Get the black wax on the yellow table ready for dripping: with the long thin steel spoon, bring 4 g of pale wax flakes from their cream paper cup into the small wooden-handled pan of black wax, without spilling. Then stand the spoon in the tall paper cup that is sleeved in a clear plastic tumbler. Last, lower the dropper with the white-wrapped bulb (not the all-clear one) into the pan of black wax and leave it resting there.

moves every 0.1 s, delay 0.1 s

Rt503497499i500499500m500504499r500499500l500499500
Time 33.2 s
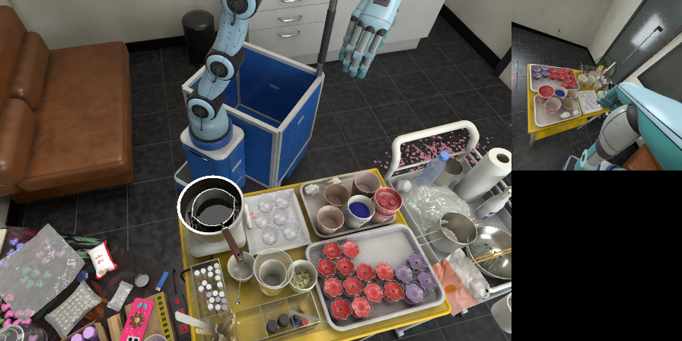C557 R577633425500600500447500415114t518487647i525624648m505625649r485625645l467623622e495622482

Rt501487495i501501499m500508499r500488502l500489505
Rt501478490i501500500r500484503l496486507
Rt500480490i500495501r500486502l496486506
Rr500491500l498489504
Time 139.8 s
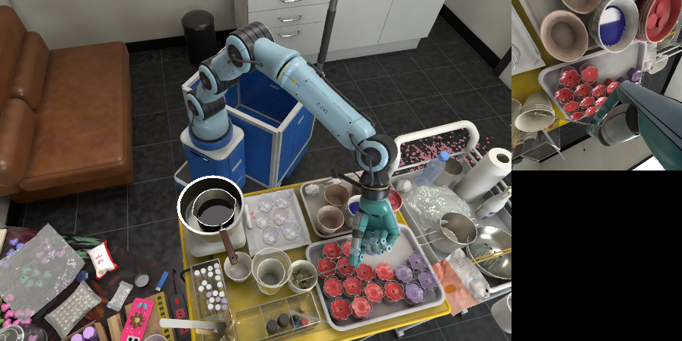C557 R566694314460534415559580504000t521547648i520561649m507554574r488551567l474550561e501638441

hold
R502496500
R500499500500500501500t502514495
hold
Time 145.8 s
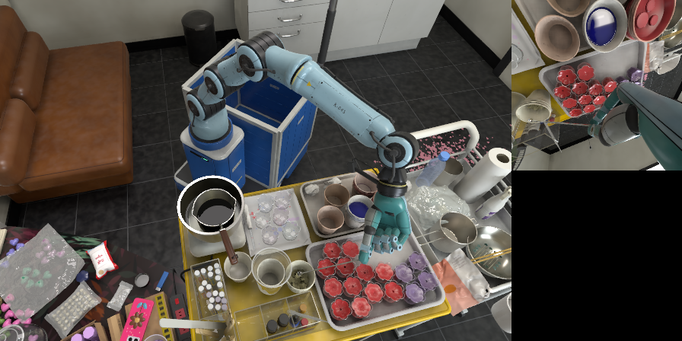C557 R569690315454532417555584502000t519547648i520561650m507554574r488551567l474550561e508643438

R464481500504500465500
R462481500504500464500
R462480500504500464500
R463481500504500465500
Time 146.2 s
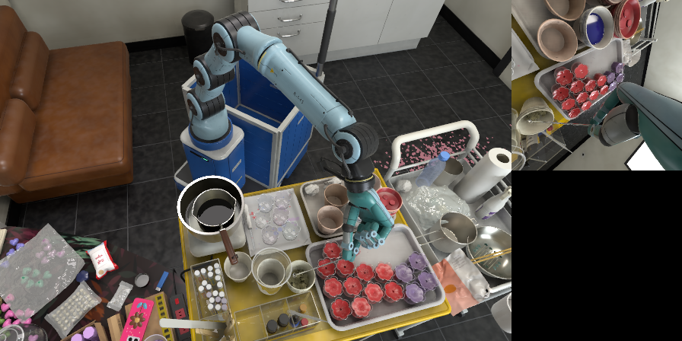C557 R558685315470550419581558505000t519547648i520561650m507554574r488551567l474550561e492632444

R465483499504500467500
R472488499503500473500
R480493499502500480500
R490499500
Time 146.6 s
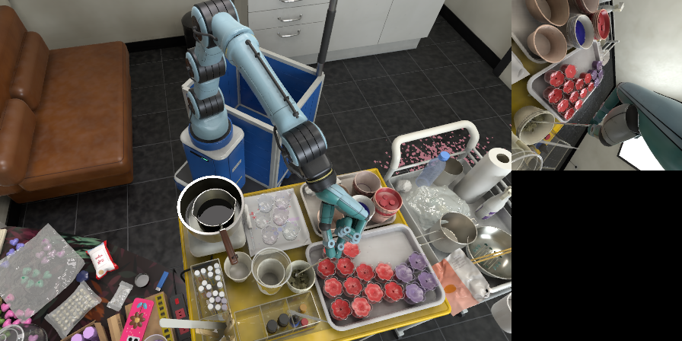C557 R549681315489561421596527507000t519547648i520561650m507554574r488551567l474550561e478626451

R498504500500501496500
R503507501
R506509500499500502500
R506509500499500503500
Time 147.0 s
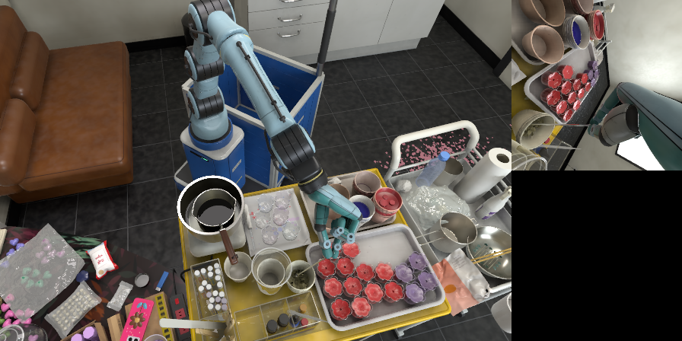C557 R548683315492561421598521507000t519547648i520561650m507554574r488551567l474550561e475625452

R507509501499500504500
R507509501500500504500
R507508501500500505500
R507507501500500506500
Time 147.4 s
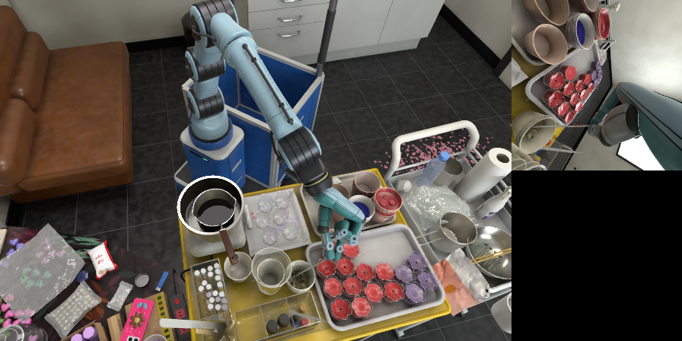C557 R551686315489560421596525507000t519547648i520561650m507554574r488551567l474550561e477626451

R508506501499500507500
R508506501499500508500
R509505501499500509500
R508505501499500509500
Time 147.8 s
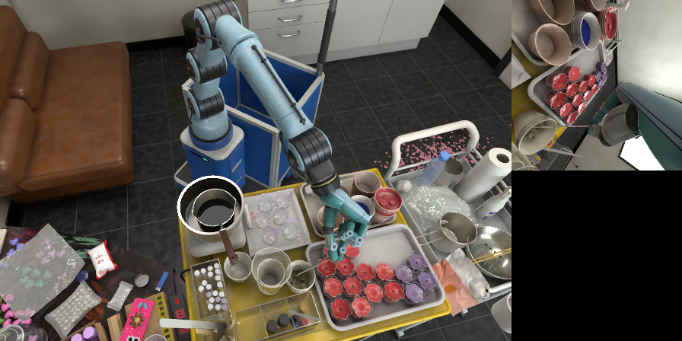C557 R553688315485559421594533506000t518547648i520561650m507554574r488551567l474550561e480626450

R509504501499500509500
R509504502499500510500
R509505501499500510500
R509505501499500510500
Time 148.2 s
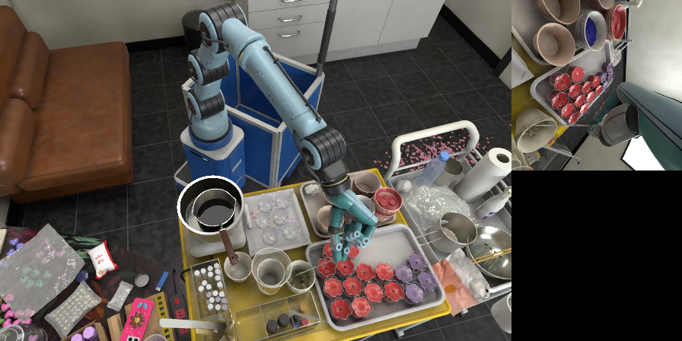C557 R555689316479556420590543506000t519547648i520561650m507554574r488551567l474550561e483628448

R510504501499500510500
R510505501499500511500
R511505501499500511500
R511505502498500511500
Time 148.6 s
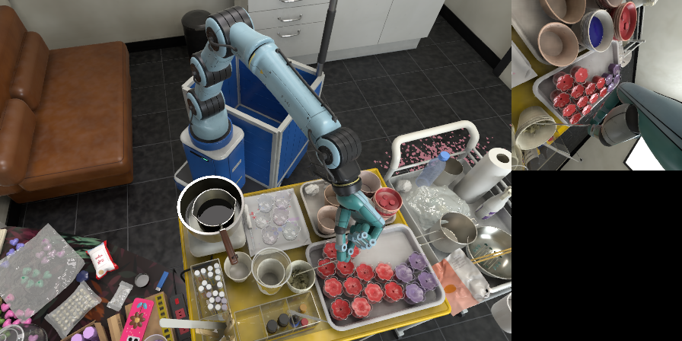C557 R558691316473552419584553506000t519547648i520561650m507554574r488551567l474550561e487630446

R511505502498501512500
R513506502498501513500
R514507502498500516500
R517509502498500519500
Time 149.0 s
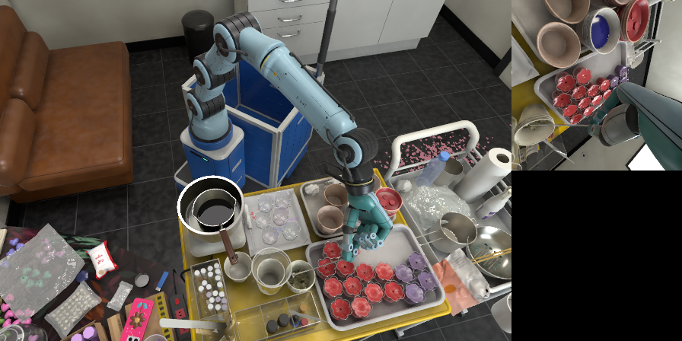C557 R562692316465547419576564504000t519547648i520561650m507554574r488551567l474550561e493632444

R519508502498500522500
R518498502498501520500
R515489502498501516500
R510487502t503514495i502483493
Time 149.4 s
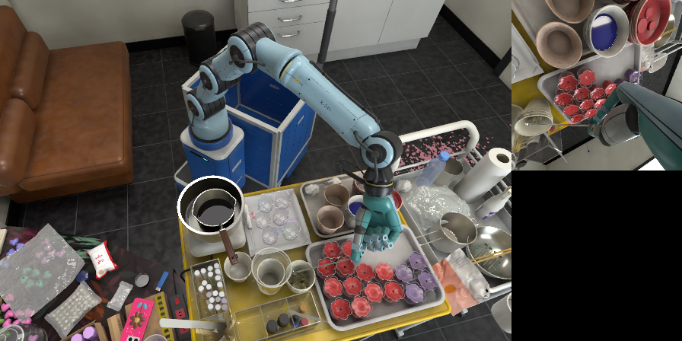C557 R567693317456536418560580503000t519547648i520561650m507554574r488551567l474550561e502638441

R505491501499500505500
hold
R501498500
hold
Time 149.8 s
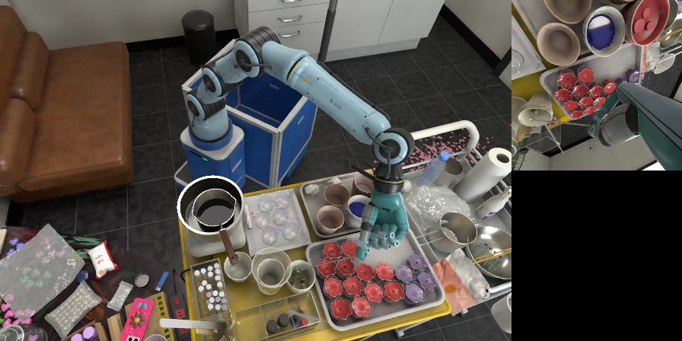C557 R569690317454533417555583502000t519547648i520561649m507554574r488551567l474550561e506640440

hold
R490491497501500489500
R479482494503500477500
R470473491503500468500
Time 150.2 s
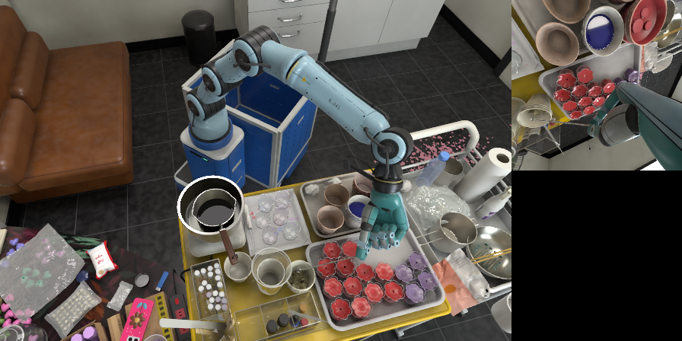C557 R568689317456535418559580503000t519547648i520561649m507554574r488551567l474550561e505640440

R467472491504500464500
R465474491504500463500
R464476492504500463500
R464483493503500464500
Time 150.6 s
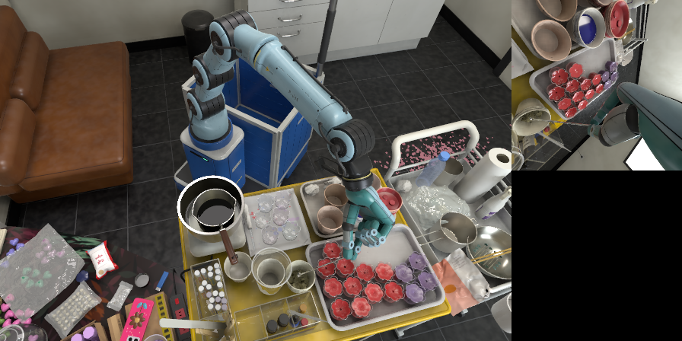C557 R558682314473553420585552506000t519547648i520561649m507554574r488551567l474550561e490631444

R465490494503500467500
R471497495502500474500
R479502496501501481500
R489507497
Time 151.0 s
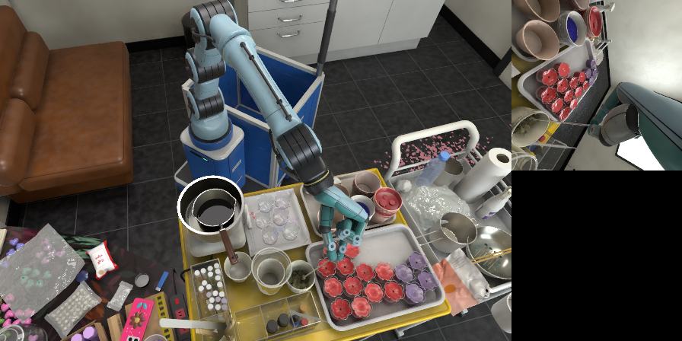C557 R549679312493562422598520507000t519547648i520561649m507554574r488551567l474550561e477626449

R495510498
R501511500500500500500
R503511501500500502500
R505509501500500504500t501514495
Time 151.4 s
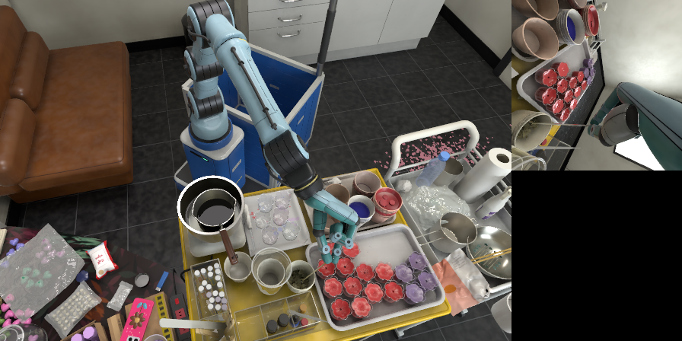C557 R548682312496562422599515506000t519547648i520561649m507554574r488551567l474550561e475626450

R506508501500500506500
R508506501499500507500
R508505501499500508500
R508505501499500509500
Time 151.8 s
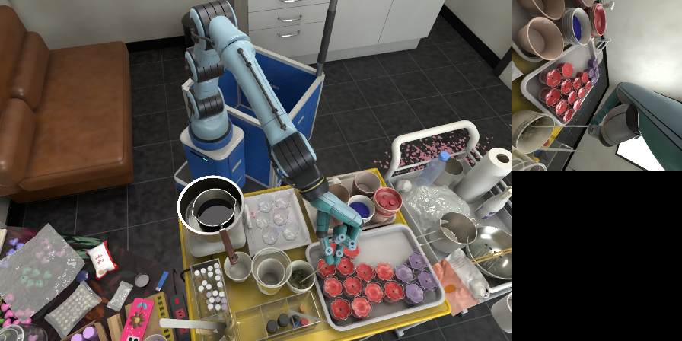C557 R550685312492561422598521506000t518547648i520561649m507554574r488551567l474550561e477626449

R509505501499500509500
R509506501499500509500
R508505501499500509500
R508506501499500510500
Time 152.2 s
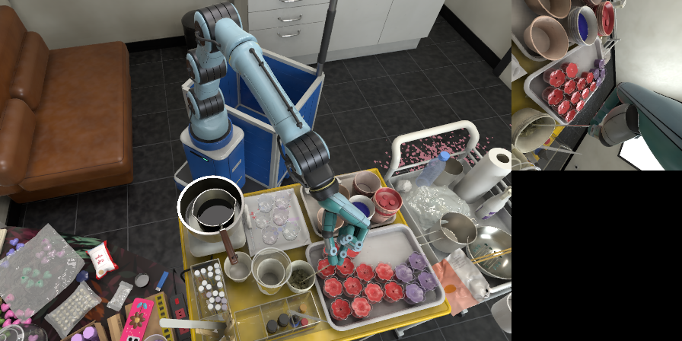C557 R552687312486559421595531506000t518547648i520561649m507554574r488551567l474550561e480627448

R508506501499500510500
R508507501499500510500
R508506501499500510500
R509506501499500510500
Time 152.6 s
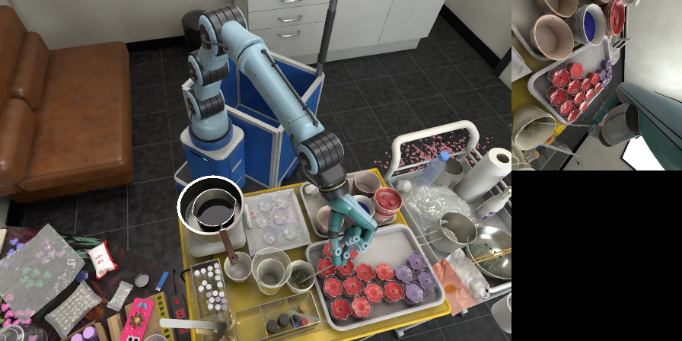C557 R555689313480557420591541506000t518547648i520561649m507554574r488551567l474550561e483629446

R508505500499500509500
R509505501499500509500
R509504502499500510500
R510505502499500510500
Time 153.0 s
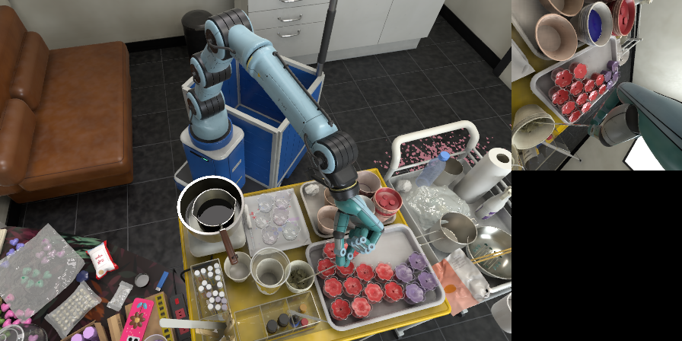C557 R557690313474553419586550506000t518547648i520561649m507554574r488551567l474550561e487630445

R511505501499500511500
R512505501499500511500
R512505501498501512500
R513507502498501514500
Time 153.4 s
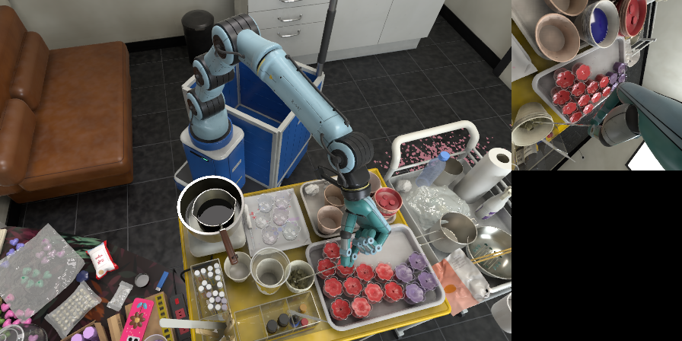C557 R560692313468549419579561505000t518547648i520561649m507554574r488551567l474550561e492633443

R514508502498501516500
R517510502498500520500
R519510502497500523500
R518502503497500521500
